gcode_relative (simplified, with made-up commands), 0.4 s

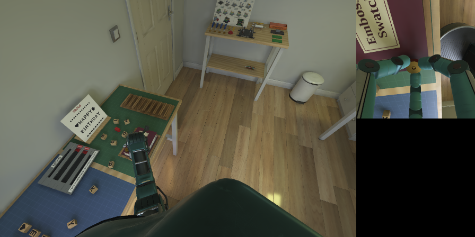R 482 -243 69, 0 0 -100, -93 36 0, 19, tips 0 -19 151, 12 7 148, -18 11 152. Base. Head -52 52. Camera 76 -58 870, 39 -49 -78, -78 -62 0

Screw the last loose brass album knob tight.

G91 G1 X0.1 Y-0.1 Z-0.1 A0.0 B0.0 C-0.1 S22.8
M100 (thumb) 0.0 -2.3 0.0
M100 (index) 2.4 1.0 -0.1
M100 (middle) -1.9 0.8 -0.5
